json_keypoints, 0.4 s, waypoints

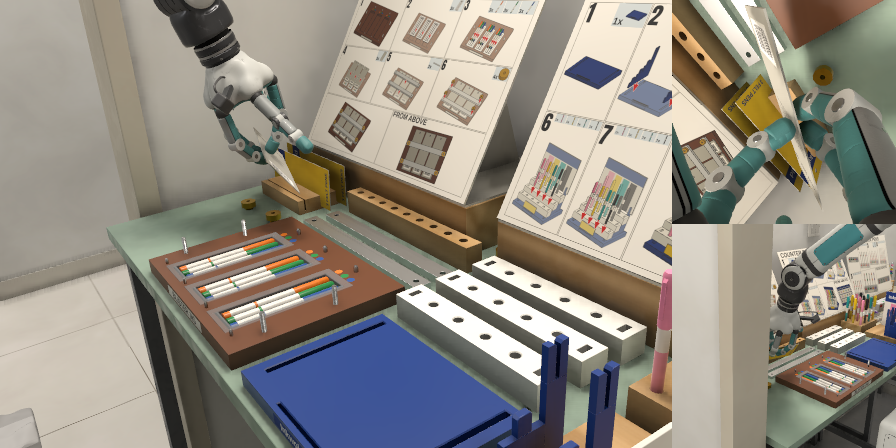R 589 49 126, 35 -5 -94, -3 100 -6, 158, tips 0 -126 121, 19 -5 147, 12 14 146, -69 95 129, 2 0 141. Base. Camera 205 -822 392, 45 81 -39, 85 -52 -9
{"arm": {"points": [547.6, 54.6, 237.9, 591.6, -40.2, 131.2, 586.7, 137.4, 119.9], "thumb": [0.0, -126.1, 121.4], "index": [19.0, -4.5, 146.7], "middle": [12.1, 14.4, 146.4], "ring": [-69.2, 95.1, 129.1], "little": [1.6, -0.1, 140.7]}, "base": [0.0, 0.0, 0.000]}

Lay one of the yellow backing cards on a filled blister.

{"arm": {"points": [512.0, -25.1, 244.4, 514.6, -123.5, 132.4, 578.2, 41.8, 128.7], "thumb": [0.0, -125.1, 122.4], "index": [17.4, -5.2, 146.7], "middle": [7.8, 14.6, 146.3], "ring": [-68.9, 94.8, 129.4], "little": [5.5, 1.2, 137.2]}, "base": [0.1, -0.2, 0.000]}
